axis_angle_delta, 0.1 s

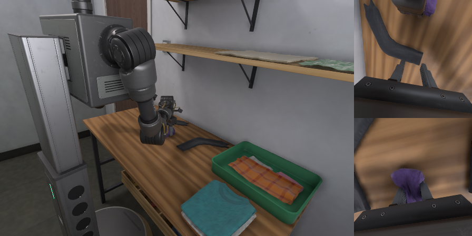R 472 -24 15, 10 -1 -99, -10 -100 0, 31. L 448 138 107, 24 -3 -97, -97 9 -25, 40. Base. Camera -268 -745 585, 68 61 -41, 68 -73 5

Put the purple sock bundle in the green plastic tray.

right position: 0.1 -0.2 1.2; rotation: -0.11 -0.97 0.24 1.4; gripper: 3.0
left position: 0.0 0.0 0.0
base: 0.0 0.0 0.0
